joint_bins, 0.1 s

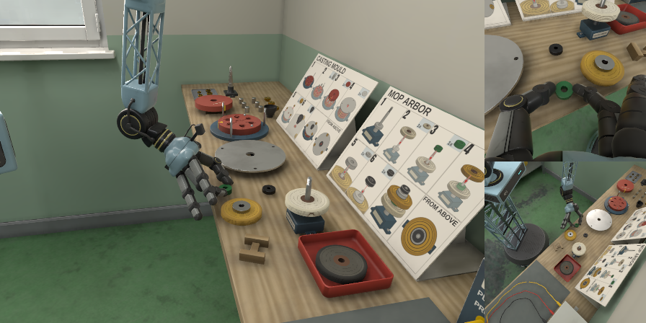R joints -19 65 9 119 74 -64 92, 626 51 871, 51 -64 -58, -78 -62 0, 30, tips 0 -30 176, 30 120 161, 0 24 178, -30 124 158. Torso joints 679. Base. Camera 137 -635 1372, 56 69 -45, 78 -62 2

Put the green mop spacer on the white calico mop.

128 128 128 128 128 128 128 23 128 129 128 128 125 130 128 128 128 128 127 129 128 128 128 128
